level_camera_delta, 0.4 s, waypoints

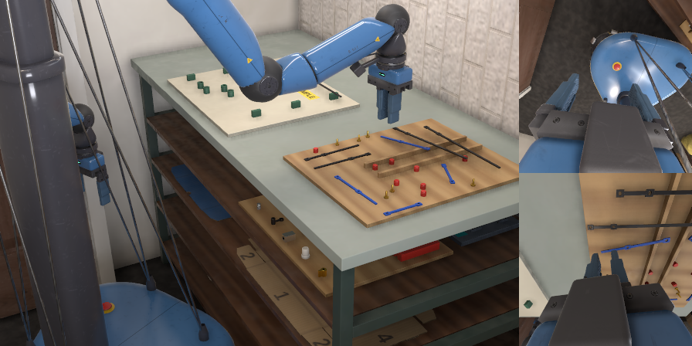R 277 662 1539, 1 100 1, 59 0 -81, 22. L -486 928 1685, 0 100 0, 79 0 -62, 94. Base. Camera 1508, -2 46 89, 100 4 0

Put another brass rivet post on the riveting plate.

R578500375499500501500 B500500500
